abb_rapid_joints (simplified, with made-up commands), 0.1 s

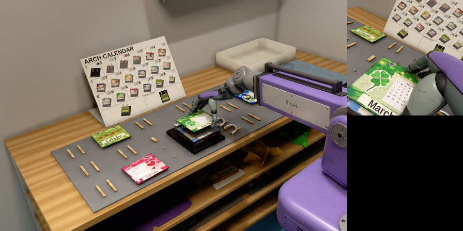R joints 14 81 8 40 -50 -29, 637 -22 96, 5 38 -92, 99 6 8, 93, tips 15 -11 121, 21 100 120, 4 108 121, -13 108 118, -28 99 100. Torso joints 687. Base. Camera -208 730 785, 69 -51 -51, -62 -78 -6
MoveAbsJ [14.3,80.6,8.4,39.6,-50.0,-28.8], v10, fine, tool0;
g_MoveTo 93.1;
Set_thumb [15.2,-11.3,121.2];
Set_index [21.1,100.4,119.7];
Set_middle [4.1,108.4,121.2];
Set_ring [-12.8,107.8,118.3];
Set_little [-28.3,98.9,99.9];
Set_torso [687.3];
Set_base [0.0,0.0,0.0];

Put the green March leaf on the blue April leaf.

MoveAbsJ [14.3,80.3,8.2,39.7,-49.4,-29.0], v20, fine, tool0;
g_MoveTo 85.9;
Set_thumb [13.3,-7.7,121.6];
Set_index [21.0,100.2,119.8];
Set_middle [4.4,103.7,122.2];
Set_ring [-12.2,103.9,119.8];
Set_little [-28.3,99.2,100.3];
Set_base [0.0,-0.2,0.0];
